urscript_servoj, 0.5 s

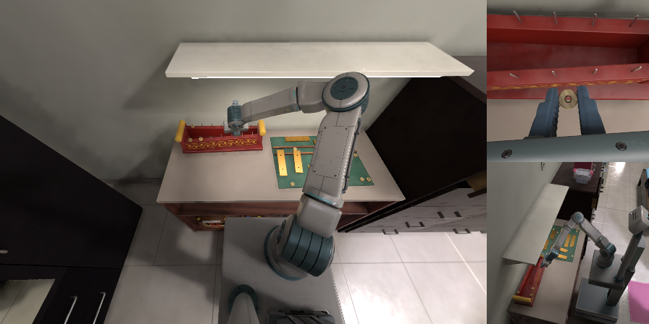R joints 26 56 68 113 82 -52 85, 601 194 170, 50 7 -87, 14 -99 0, 19. Torso joints 535. Base. Camera -5 150 775, 57 0 -82, 1 -100 0
servoj([0.4482, 0.9840, 1.1879, 1.9664, 1.4265, -0.9078, 1.4804])
rq_move(211)
set_torso([0.535])
set_base([0.000, 0.000, 0.0000])

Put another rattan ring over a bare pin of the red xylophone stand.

servoj([0.1125, 1.1091, 1.1290, 1.5682, 1.5039, -1.0393, 1.4275])
rq_move(216)
set_base([0.000, 0.000, 0.0001])
